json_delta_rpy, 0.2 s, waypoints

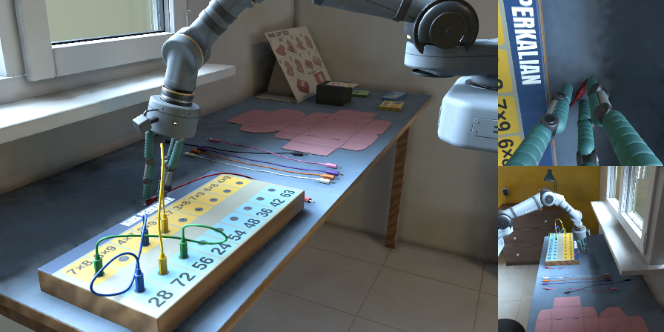R 664 323 28, 19 16 -97, 73 63 25, 24. Camera 58 1030 430, 45 -82 -35, -88 -48 0

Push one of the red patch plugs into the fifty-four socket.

{"arm": {"position": {"x": 0.0, "y": 0.0, "z": -2.2}, "grip": 0.00}}
